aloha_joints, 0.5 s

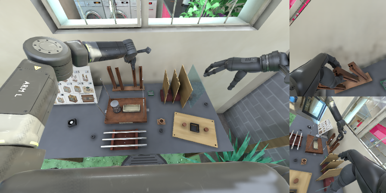R joints 108 91 -102 111 123 -57 -43, 386 -346 374, 12 17 -98, 56 80 21, 96, tips 15 -12 123, 21 106 124, 4 106 125, -13 107 122, -28 104 102. L joints 95 9 -115 60 66 -53 74, 663 57 248, 5 1 -100, -99 -13 -5, 20, tips 15 -29 124, 23 -63 125, 6 -63 125, -9 -41 58, -21 -40 52. Torso joints 369. Base. Head -2 54. Camera 67 -5 712, 58 -2 -81, -3 -100 0
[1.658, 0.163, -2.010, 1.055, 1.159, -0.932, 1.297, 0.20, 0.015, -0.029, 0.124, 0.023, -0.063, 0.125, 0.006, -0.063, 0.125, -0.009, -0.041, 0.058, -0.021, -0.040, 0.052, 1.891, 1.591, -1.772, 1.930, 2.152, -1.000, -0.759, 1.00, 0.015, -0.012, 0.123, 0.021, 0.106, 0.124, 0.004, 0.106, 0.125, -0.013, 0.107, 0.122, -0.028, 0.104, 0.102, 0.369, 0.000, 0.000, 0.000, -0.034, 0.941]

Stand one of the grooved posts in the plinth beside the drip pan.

[1.688, 0.174, -1.985, 1.068, 1.182, -0.964, 1.266, 0.05, 0.016, -0.039, 0.122, 0.022, -0.057, 0.123, 0.006, -0.058, 0.123, -0.010, -0.042, 0.056, -0.021, -0.042, 0.051, 1.891, 1.590, -1.773, 1.929, 2.152, -1.000, -0.759, 1.00, 0.015, -0.012, 0.123, 0.021, 0.106, 0.124, 0.004, 0.106, 0.125, -0.013, 0.107, 0.122, -0.028, 0.104, 0.102, 0.369, 0.000, 0.000, 0.000, -0.035, 0.941]
